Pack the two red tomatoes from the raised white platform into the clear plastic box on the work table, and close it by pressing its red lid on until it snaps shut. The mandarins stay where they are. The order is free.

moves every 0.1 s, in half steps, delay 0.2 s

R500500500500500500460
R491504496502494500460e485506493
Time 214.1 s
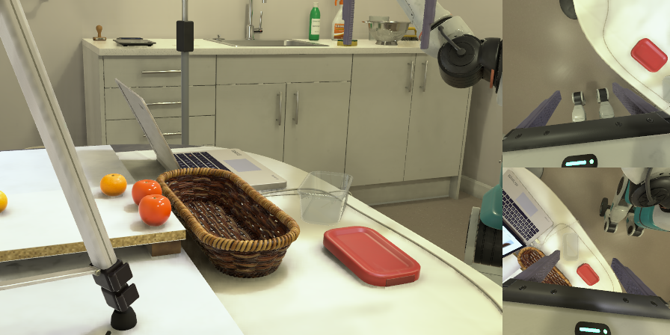C516 R561521527500600500593500462128e568475599 L627539449500600500407500538128e700484457

R478512488504488503460e471510481
R461520479506480503500e467506470
R448526474507472505460
R440530471509466506461
R437530468511466506500
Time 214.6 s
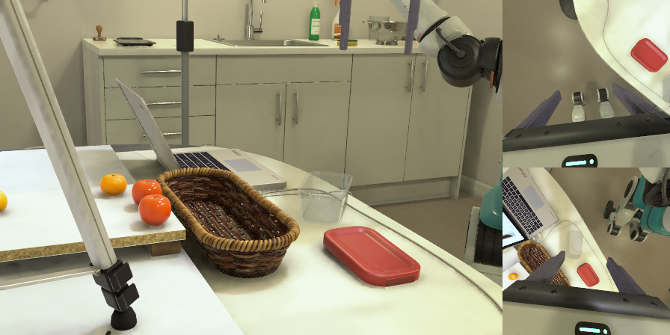C516 R555524524498600503596503474092e563476595 L627539449500600500407500538128e700484457

R437530468509466508500
R437530468509466508500
R437530468509466508500
R437530466509464508500
R437530468509464508500
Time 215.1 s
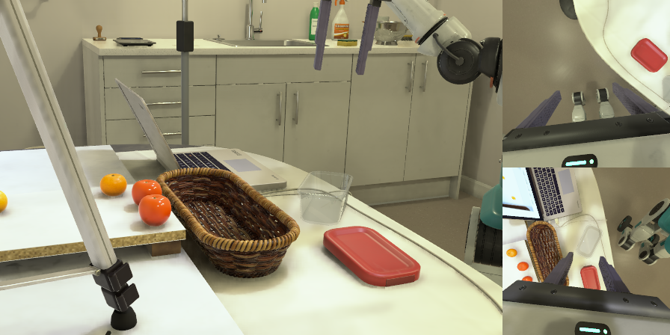C516 R537533516490599512599509507064e554477583 L627539449500600500407500538128e700484457

R437530466509466508500
R437530466509466508500
R435530466507466507500
R435530466507466507500
R437530466509466506500
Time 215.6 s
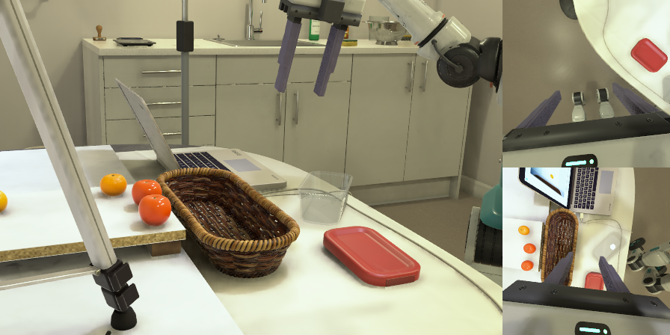C516 R520541507480597516591512540064e549479570 L627539449500600500407500538128e700484457

R437528464509464508500
R437528464509464508500
R435528466509466508500
R435528464509466508500
R437528464507466507500
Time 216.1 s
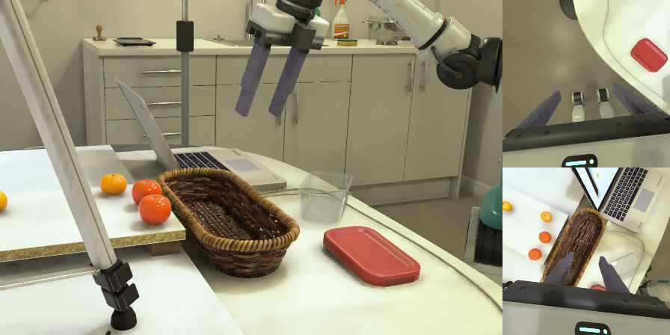C516 R502549497470594517572511568064e546483559 L627539449500600500407500538128e700484457

R437528464507464507500
R436528462509464508500
R436528462509466508500
R436528462507466507500
R438528462507464507500
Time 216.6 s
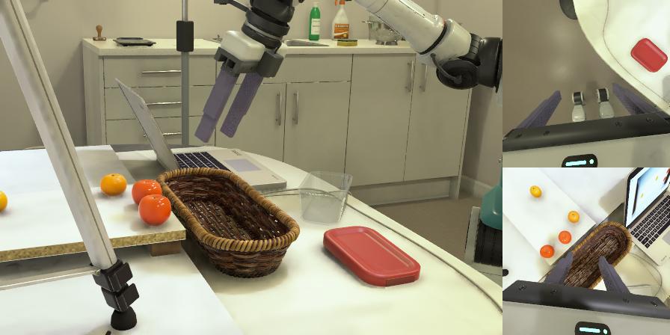C516 R485558488460590514545507589064e543489548 L627539449500600500407500538128e700484457

R441526465509466508500
R445524466507470507500
R458518472505476505500
R473512481501484504500
R486504487500492502500
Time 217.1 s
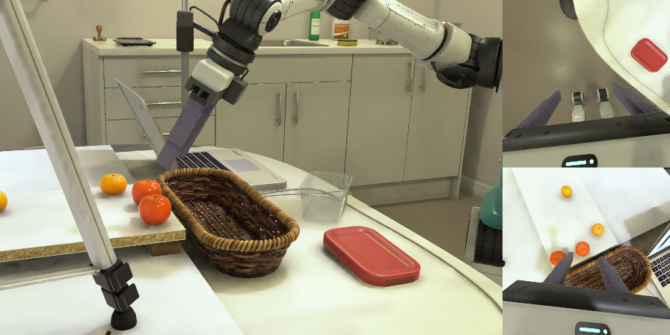C516 R469565479452587508517500599064e542497537 L627539449500600500407500538128e700484457

hold
R498500498
hold
hold
R494512501
R487528504
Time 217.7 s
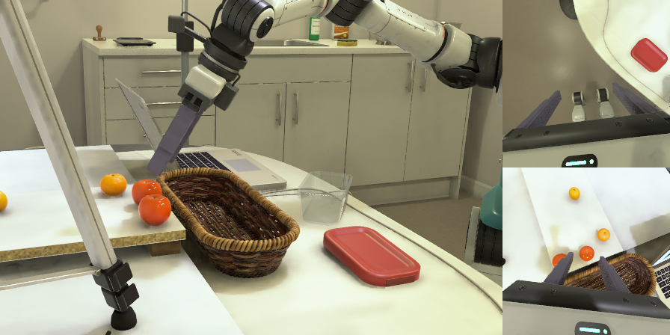C516 R466566477451587506511500599064e541500535 L627539449500600500407500538128e700484457

R483542505
R479544504
R479540502500498502500
R482534501
R484528501
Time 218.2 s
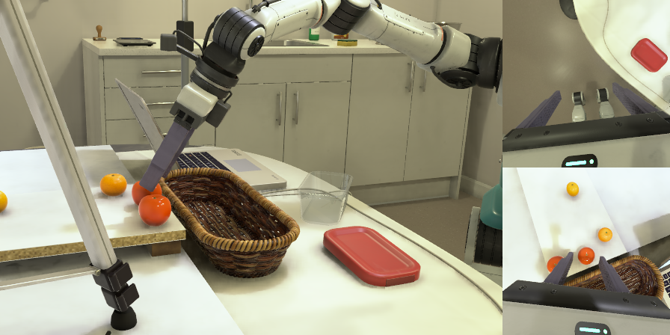C516 R462574478451587506511500599064e540505533 L627539449500600500407500538128e700484457

R486524499
R492516501
hold
hold
hold
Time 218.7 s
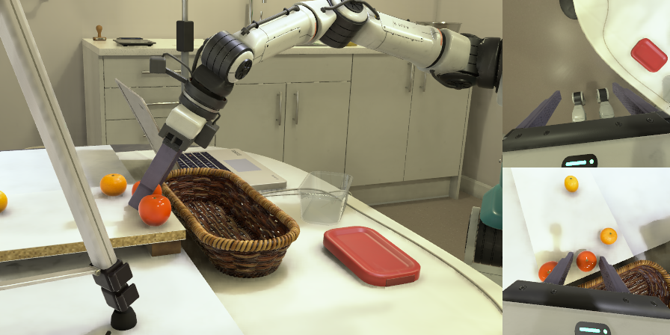C516 R458582478450586505510500599064e539510531 L627539449500600500407500538128e700484457

R500500500500500500497
hold
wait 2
R500500500500500500497
hold
R500500500500500500497
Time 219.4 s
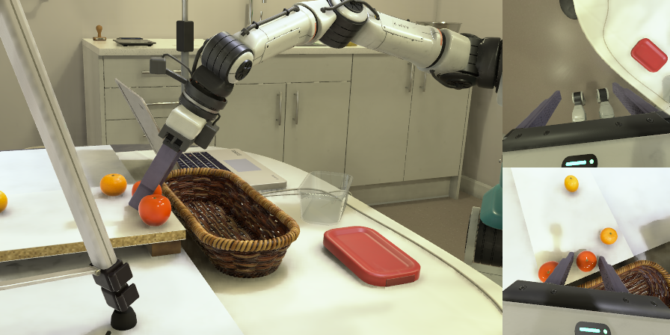C516 R458582478450586505510500599058e539510531 L627539449500600500407500538128e700484457

hold
R500500500500500500497
hold
R500500500500500500497
hold
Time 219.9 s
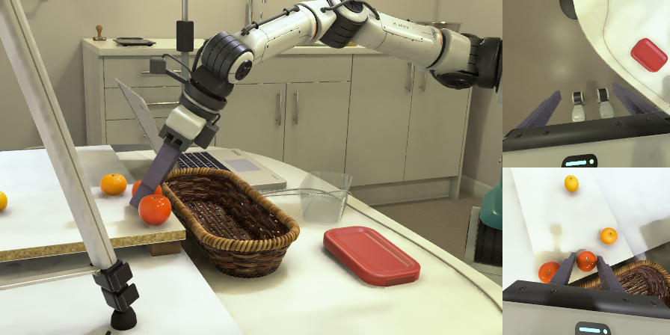C516 R458582478450586505510500599052e539510531 L627539449500600500407500538128e700484457

R500500500500500500497
hold
R500500500500500500497
hold
R500500500500500500497
hold
R500500500500500500497
hold
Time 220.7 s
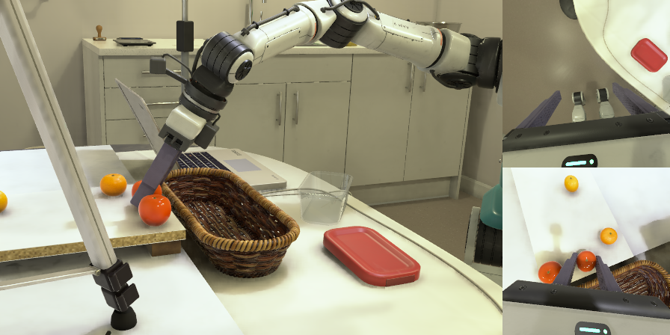C516 R458582478450586505510500599044e539510531 L627539449500600500407500538128e700484457

R498500500500500500497
hold
R500500500500500500497
hold
R506486503500500500497
R513462506
R532442516499502496497
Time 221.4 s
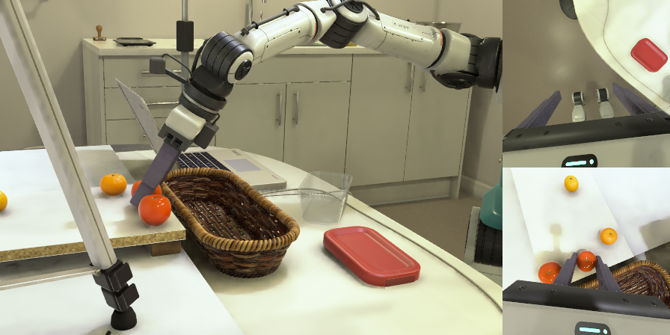C516 R458582478450586505510500599044e539510531 L627539449500600500407500538128e700484457

R554438528497504491500
R576458540498504487500
R591486547497504481500
R599504550498506477500
R600508553498508477497
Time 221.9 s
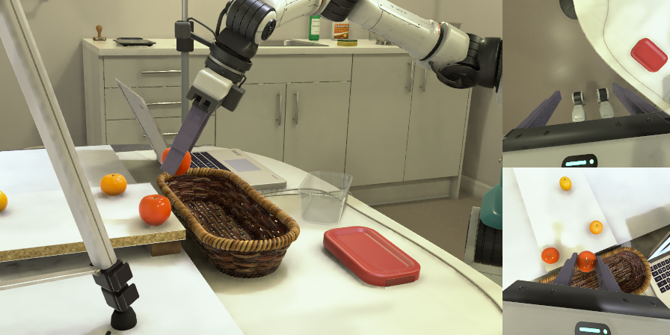C516 R472569485456590504512501599044e539498544 L627539449500600500407500538128e700484457

R603508551496508477500
R603510551496506475500e497508573
R601510551498506475500e498518569
R603508551498506477500e496532568
R603508551498506477500
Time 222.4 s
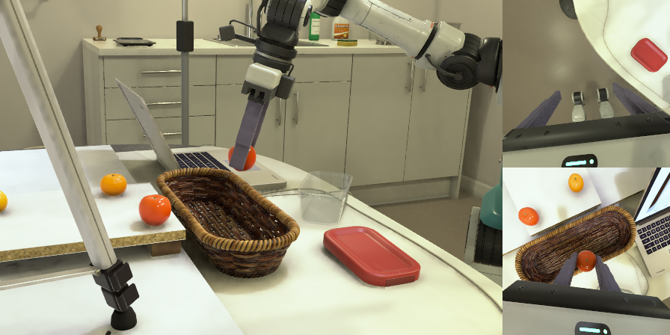C516 R499571499475597503518502598044e537497567 L627539449500600500407500538128e700484457

R603510551498506477500
R593512547498506479500
R580514541499506482500
R567514535501504486500
R552512526502502490500e493620495
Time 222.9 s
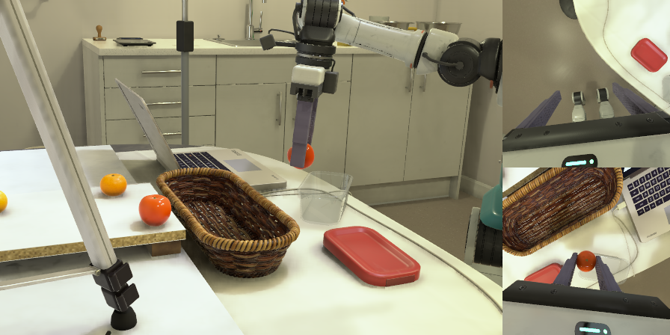C516 R526573511493600500524502597044e536513585 L627539449500600500407500538128e700484457

R537510519501500492500e499580494
R520508516e502536498
hold
R502500502
R502500500502500500497
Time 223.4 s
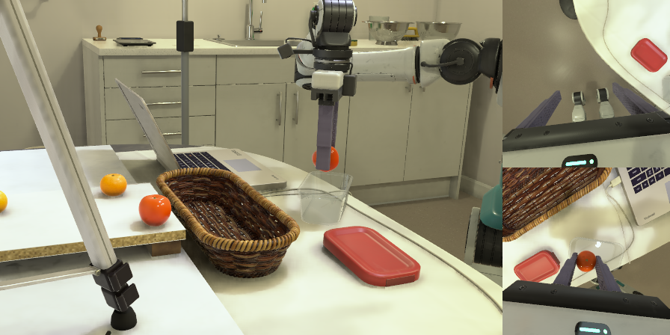C516 R536575517500600499525501597044e534538586 L627539449500600500407500538128e700484457

hold
hold
R498524500e503522505
R498550500498500498500e507532507
R500564500e510530514
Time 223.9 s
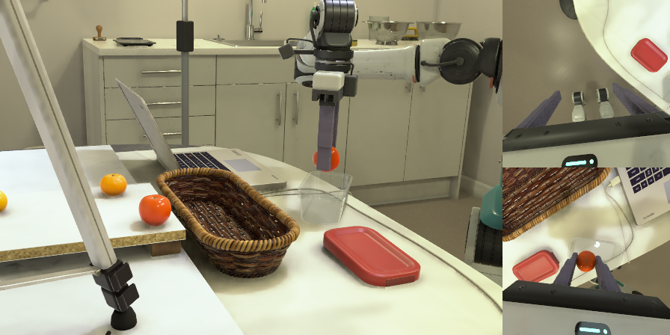C516 R536576517499600500525500597043e534537586 L627539449500600500407500538128e700484457

R500564500e509520516
R500554500
R500544500
R500536498
R500528500
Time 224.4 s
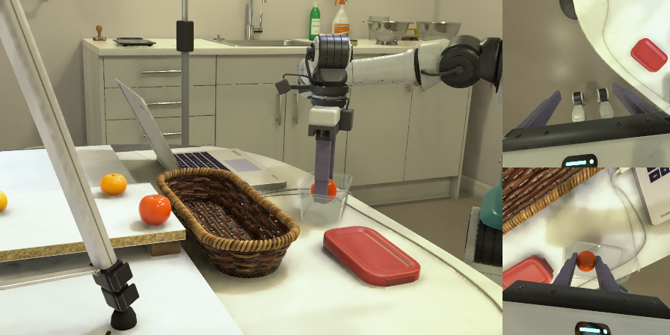C516 R536592517501600500525500597043e536544589 L627539449500600500407500538128e700484457

R500516500
hold
hold
R500500500500500502510
hold
hold
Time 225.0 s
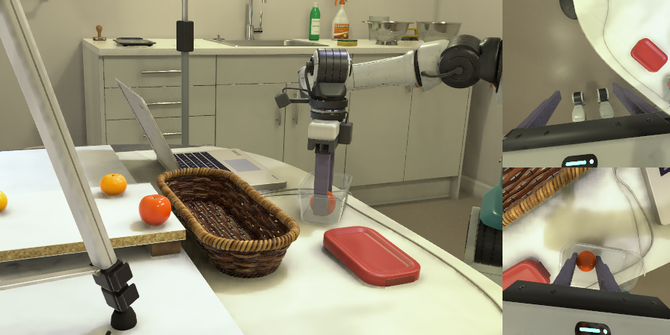C516 R536597517500600500525500597043e537547590 L627539449500600500407500538128e700484457

hold
hold
hold
R500474500
R500446500
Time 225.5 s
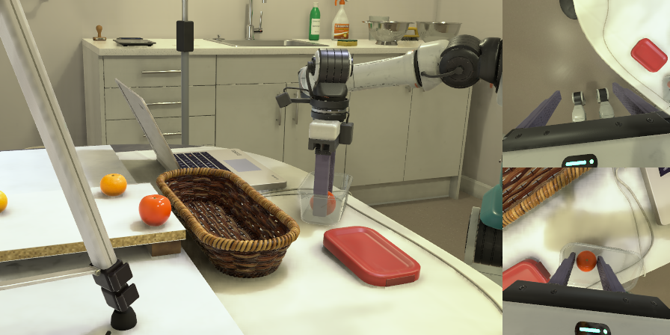C516 R536597517500600500525501597053e537547590 L627539449500600500407500538128e700484457

R498420498500498502500
R491408492499492504500
R468414476499482508500
R447432458497474514500
R429458442497470518500e503376472
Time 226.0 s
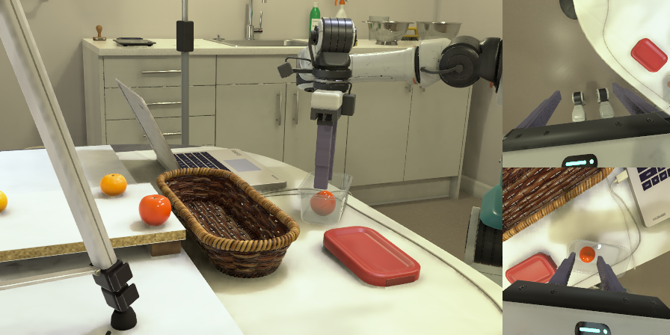C516 R535581516498600499522501597053e535537588 L627539449500600500407500538128e700484457

R419478432497470518500e506402458
R416488428497470518500e505430452
R414490427495468517500
R414488427494468519500
R414490427494468519500
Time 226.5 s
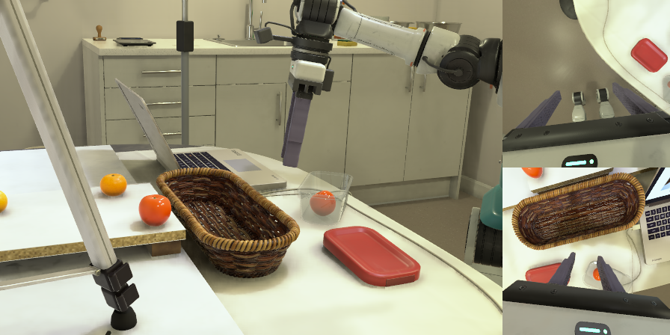C516 R516570500484599495495504600053e535508578 L627539449500600500407500538128e700484457

R414492425494468519500
R414492425494470519500
R414494427494470519500
R415498430494468519500
R421500433495470517500
